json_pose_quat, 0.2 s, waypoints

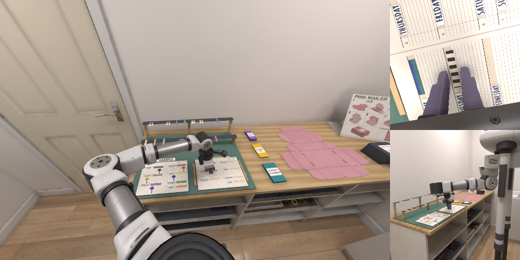R 663 -119 868, 0 -22 -98, -100 -2 1, 17. Base. Camera 255 -6 1477, 78 -5 -63, -7 -100 0
{"arm": {"position": [0.663, -0.119, 0.868], "rotation": [0.079, 0.709, -0.697, 0.075], "gripper": 0.017}, "base": [0.000, 0.000, 0.000]}

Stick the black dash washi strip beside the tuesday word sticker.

{"arm": {"position": [0.664, -0.119, 0.874], "rotation": [0.078, 0.709, -0.697, 0.076], "gripper": 0.025}}
